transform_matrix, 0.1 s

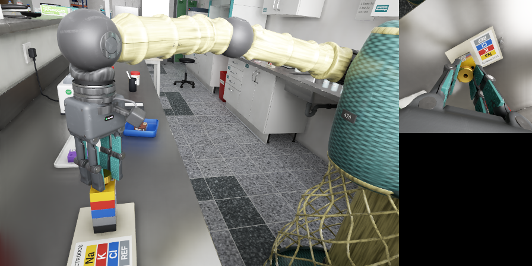R 885 256 137, 0 0 -100, 59 81 0, 30. Camera 775 656 413, -15 -90 -42, -99 12 10
matrix: -0.810 0.587 0.003 0.885 0.587 0.810 -0.002 0.256 -0.004 0.000 -1.000 0.137; gripper: 0.030

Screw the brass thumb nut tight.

matrix: -0.487 0.873 0.006 0.885 0.873 0.487 -0.003 0.257 -0.005 0.004 -1.000 0.137; gripper: 0.024
